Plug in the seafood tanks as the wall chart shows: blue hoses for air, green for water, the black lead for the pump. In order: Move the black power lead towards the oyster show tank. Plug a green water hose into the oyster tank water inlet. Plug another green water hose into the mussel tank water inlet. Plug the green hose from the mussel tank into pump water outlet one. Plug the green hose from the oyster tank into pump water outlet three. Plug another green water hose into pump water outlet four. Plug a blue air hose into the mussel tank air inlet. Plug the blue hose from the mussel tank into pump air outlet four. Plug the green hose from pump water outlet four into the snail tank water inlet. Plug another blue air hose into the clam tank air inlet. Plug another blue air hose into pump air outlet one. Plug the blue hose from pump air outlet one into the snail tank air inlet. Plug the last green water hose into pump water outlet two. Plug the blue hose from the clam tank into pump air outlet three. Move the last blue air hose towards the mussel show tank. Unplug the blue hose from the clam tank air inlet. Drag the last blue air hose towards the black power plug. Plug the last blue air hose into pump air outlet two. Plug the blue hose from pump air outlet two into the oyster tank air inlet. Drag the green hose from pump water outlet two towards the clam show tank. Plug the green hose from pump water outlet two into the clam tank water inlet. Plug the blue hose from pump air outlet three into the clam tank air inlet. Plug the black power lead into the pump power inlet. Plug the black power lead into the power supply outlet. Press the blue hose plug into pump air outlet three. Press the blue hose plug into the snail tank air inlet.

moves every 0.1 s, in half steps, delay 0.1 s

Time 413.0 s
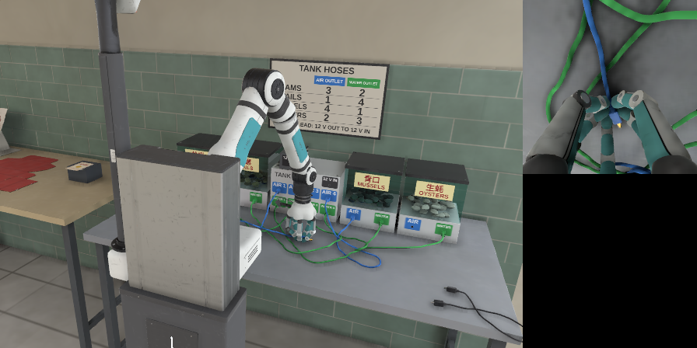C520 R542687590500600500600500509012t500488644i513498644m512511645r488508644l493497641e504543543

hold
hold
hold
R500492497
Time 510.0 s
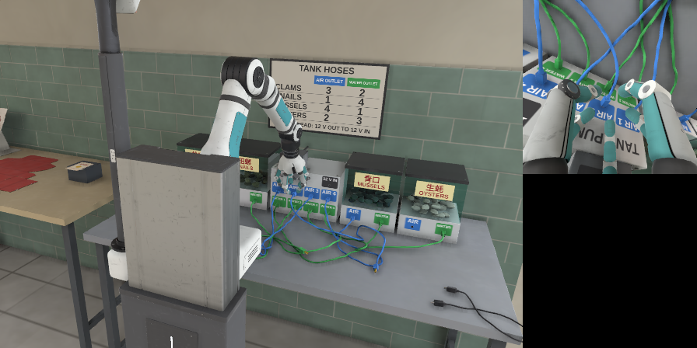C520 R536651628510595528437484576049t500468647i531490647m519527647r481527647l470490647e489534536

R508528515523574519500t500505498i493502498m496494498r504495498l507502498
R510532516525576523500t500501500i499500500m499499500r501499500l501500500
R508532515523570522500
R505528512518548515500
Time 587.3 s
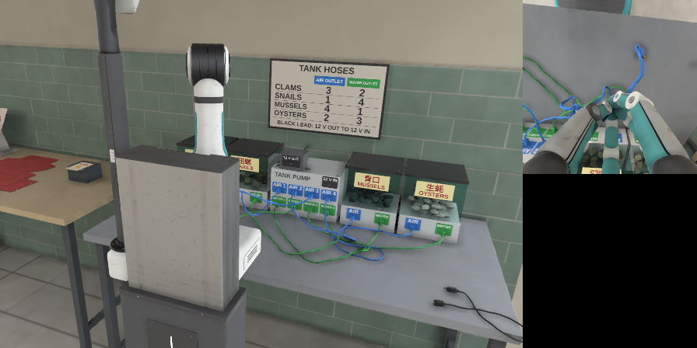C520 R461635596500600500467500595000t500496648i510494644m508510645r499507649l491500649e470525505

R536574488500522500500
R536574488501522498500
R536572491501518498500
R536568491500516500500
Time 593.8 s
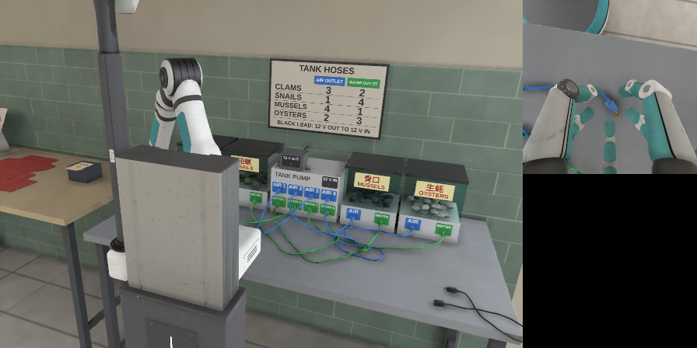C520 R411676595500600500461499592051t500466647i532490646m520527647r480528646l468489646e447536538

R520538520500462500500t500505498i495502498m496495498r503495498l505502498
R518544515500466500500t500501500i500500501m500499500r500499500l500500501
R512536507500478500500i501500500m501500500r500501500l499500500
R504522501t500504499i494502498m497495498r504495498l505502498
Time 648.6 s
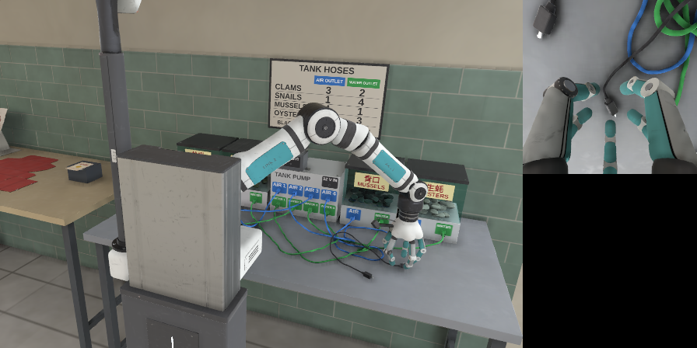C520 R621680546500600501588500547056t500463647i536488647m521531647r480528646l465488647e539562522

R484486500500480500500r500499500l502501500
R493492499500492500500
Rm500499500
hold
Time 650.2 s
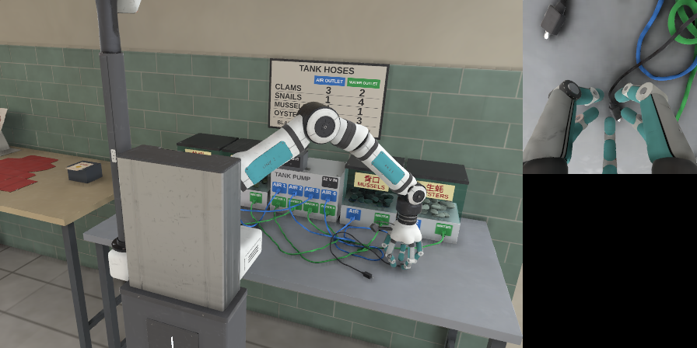C520 R621685544500600501588500547037t500472645i524492644m515521644r485521644l476492644e540563521

R497506500t500498501i502500501m501502501r499502501l498500501
Ri507498504m504507504r496507504l493498504
Rt500495503i506498504r497506504l493498504
Rt500501502i498500502m502504502r501499502l501500502
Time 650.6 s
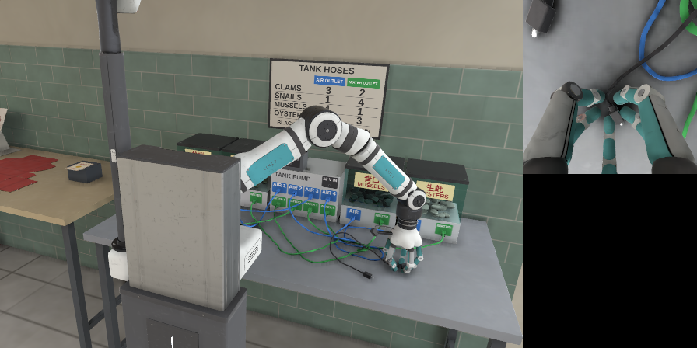C520 R621687544500600500589500545036t500474645i523493645m516521645r484521645l476493645e541565522

Rt500507501i494502501r504494501l506502501
Rt500510500i491503500r506492500l510503500
Rt500511500i489503500r507490500l511504500
Rt500508500i495502500r504495500l505502500
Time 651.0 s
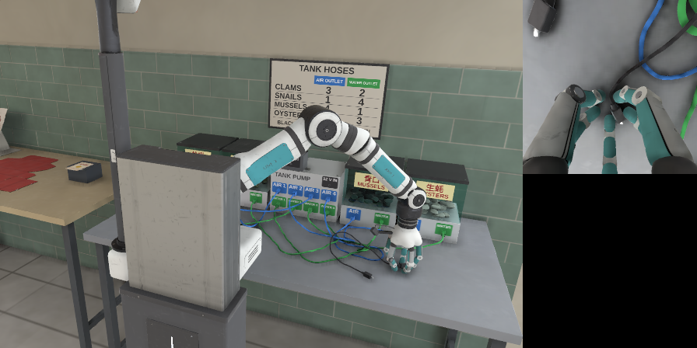C520 R621687544501600500589499545034t500478647i520494647m518524647r487518647l479493647e541565522

Ri495502500r504495500l505502500
Rt500503499i495501498m497496499r504496498l505501498
Rt500509495i486504493m491488495r509489493l513504493
Rt500515491i479506486m486481489r513483486l520506487
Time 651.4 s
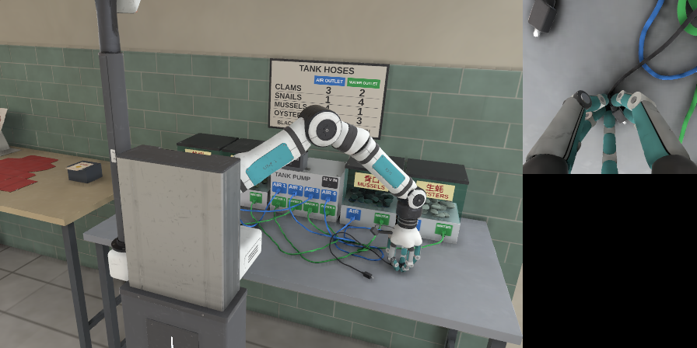C520 R621687544501600500589499545024t500485647i515496647m518524647r490512647l487496647e541565522

R497504497t500516490i477506484m486482488r515481484l519506486
Ri479506486m488487491l515505490
Rt500511493i480504487m490491493r516485486l512504491
hold
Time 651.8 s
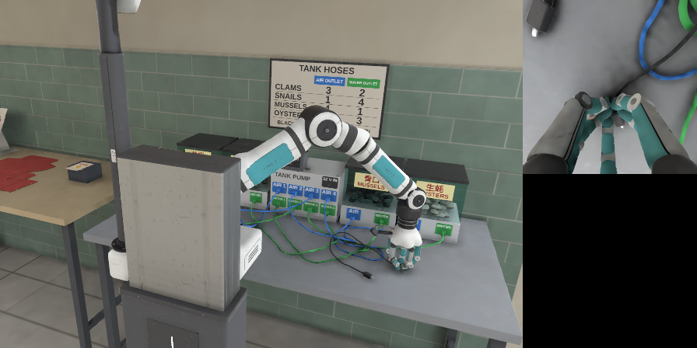C520 R621687544501600500589499545013t500490644i511499645m513514643r489508645l496499641e541565522

hold
Rt500509494i483503489m491492494r514487488l509503493
Rt500498498i496498496m496500499r505498495l496499500
Rt500485502i512493501m502508503r496511500l481494505
Rt500481503i517492502m504511504r493516502l476492506
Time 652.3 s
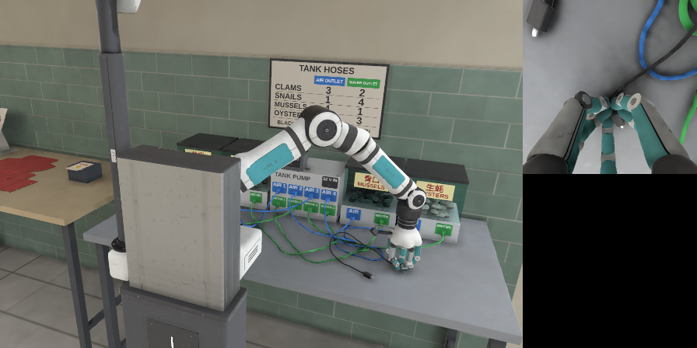C520 R621687544501600500589499545014t500488644i512498645m514514643r489508645l495498641e541565522

Rt500481503i518492503m504512504r492517503l477493506
Rt500485502i515494502m504509502r494514502l488496502
Rt500489501i511496501m503507502r496510501
Rt500493501i508497501
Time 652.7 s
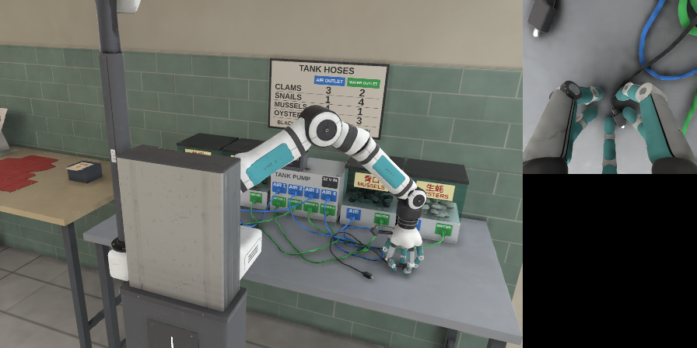C520 R621687544501600500589500545044t500469646i528491646m517524646r482524646l472491646e541565522

Rt500498500i502499500m501500500r500501500l502501500
Rt500509497i488504496m494491496r507489496l511504496
Rt500516494i479507491m489483491r512481491l519506491
Rt500517494i477508490m487482490r513480490l520506490
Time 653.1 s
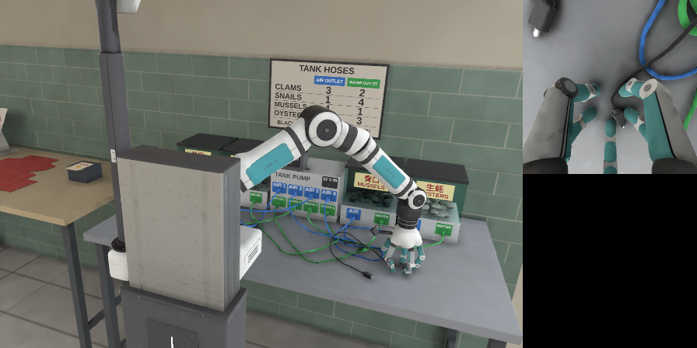C520 R621687544500600500589500545047t500466646i531489646m517524646r482527646l474492646e541565522

Rt500511496l513504493
Rt500491505i514496507m506513506r495511506l484495507
Rt500486507i519494510m507517507r493516508l477494510
Rt500486506i518494508m507518507r493518507l479494508
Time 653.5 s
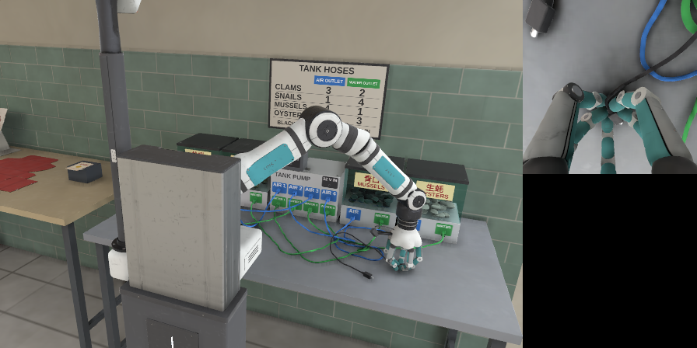C520 R621688544500600500589500545023t500479642i514496639m513513642r486512642l488496639e541565522

Rt500490504i507498503m505511504r495512504l492498503
Rt500493502m504507502r497508502l498499500
Ri499500499m503505501l501500499
Rt500497501
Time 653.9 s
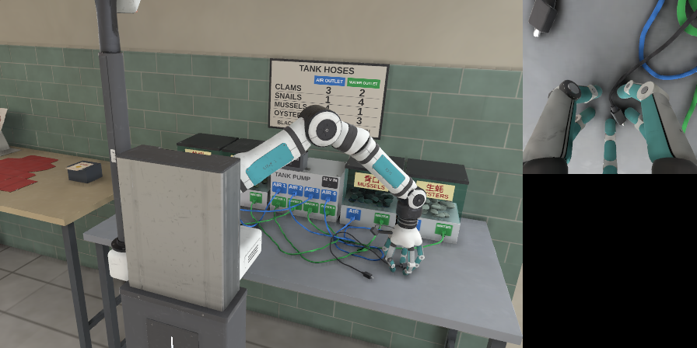C520 R621687544501600500589499545050t500467648i530490647m519528648r481528648l469490647e541565522

Rt500498501i499500500m501502501r499502501l501500500
Rt500499500m501500500r499501500
Rm500499500
R500506500502498501500t500500501r499500500
R506506502502490501500t500501500m499498500r500499500
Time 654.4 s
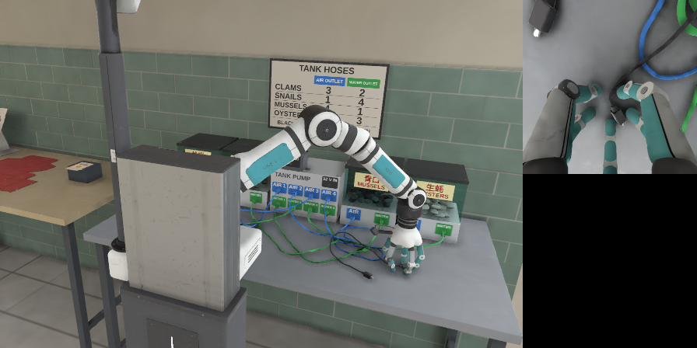C520 R621687544501600500589499545053t500466647i529490647m520529647r481528648l471490647e541565522

R509506502500488500500t500502500m499497500
Rt500503499m499497499r501499500
Rr501499500
Rt500503499m498498499
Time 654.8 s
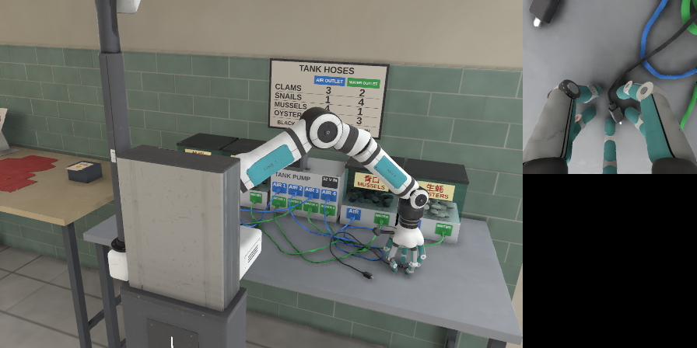C520 R623687545500600500587500550049t500467648i529490647m519526647r481526647l471490647e542566522

Rm499499500r501499500
Rt500502500
hold
Ri500501500
hold
Rt500499500r501499500
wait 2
Ri500501499r501499499
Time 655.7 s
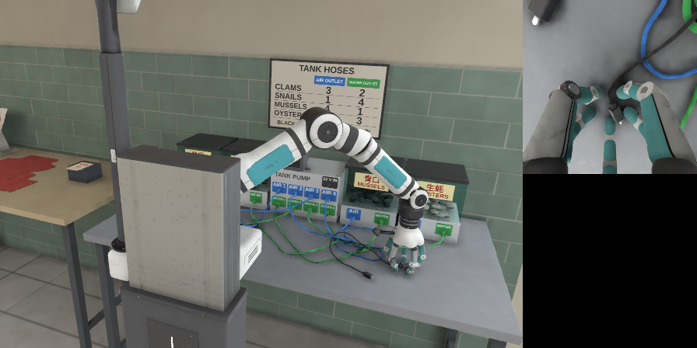C520 R623687545500600500586500550045t500470647i529490647m518525647r482525647l471490647e542566522

hold
hold
Ri500499500
Rr499501501l500501500
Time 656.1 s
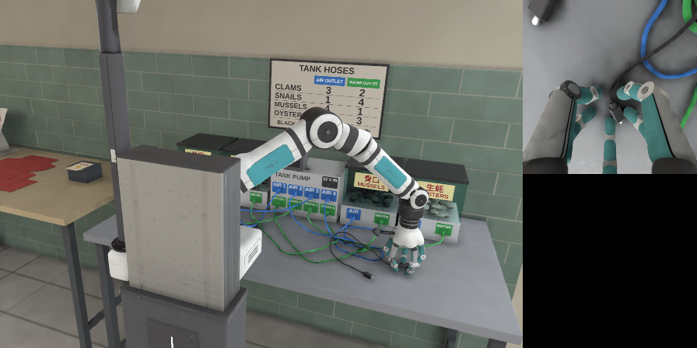C520 R623687545500600500586500550044t500470647i529491646m518525647r483524646l471490647e542566522

hold
hold
Rt500499500
hold
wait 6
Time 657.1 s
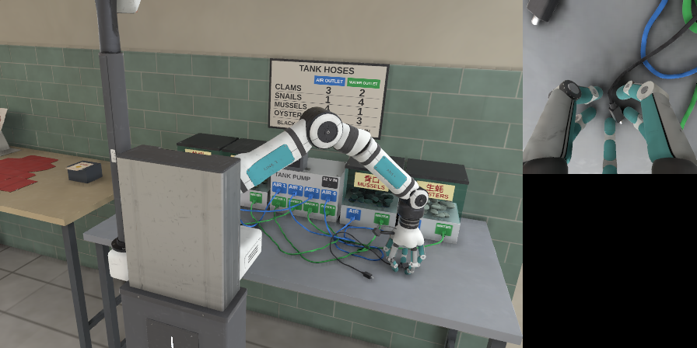C520 R623687545500600500586500550045t500470647i528490646m518525647r482525647l471491646e542566522

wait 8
Rt500500501r499501500
hold
hold
hold
Rm500500499
Rr500499500l500499500
Rt500499500
Rr501499500
Rt500498500m500500501
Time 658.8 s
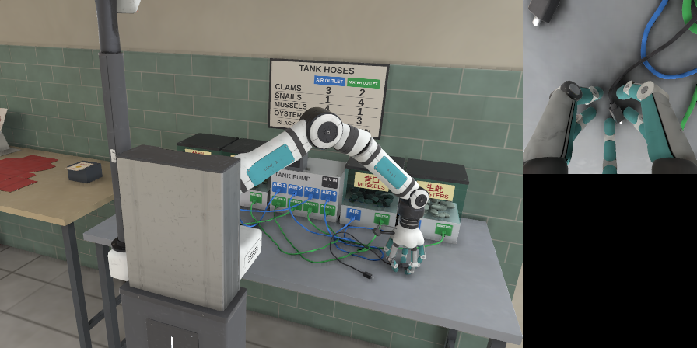C520 R623687545500600500586500550045t500470647i528490646m518524646r482525646l471491646e542566522

hold
hold
Rt500499501
hold
Rl500501501
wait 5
Rl499501500
hold
hold
R494502498i500500501
R491498498t500501500m499498500r501499500l501501500
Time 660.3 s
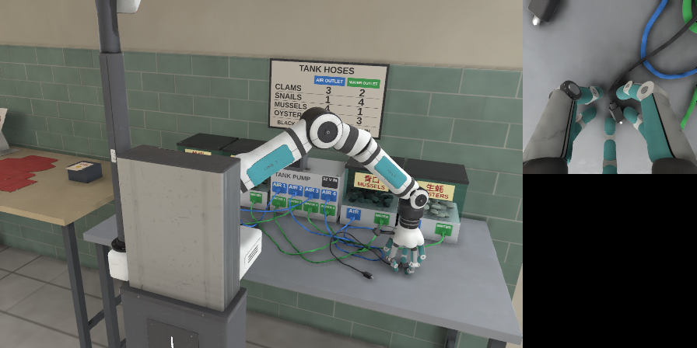C520 R623687545500600500586500550044t500470647i528490646m518525647r482524646l471491647e542566522

Rt500505500i496502500m497495500r503496500l505501500
Rt500509500i493503500m495493500r505493500l508502500
Rt500511500i490503500m494491500r506491500l511503500
Rt500511500i489503500m493491500r507491500l511503500
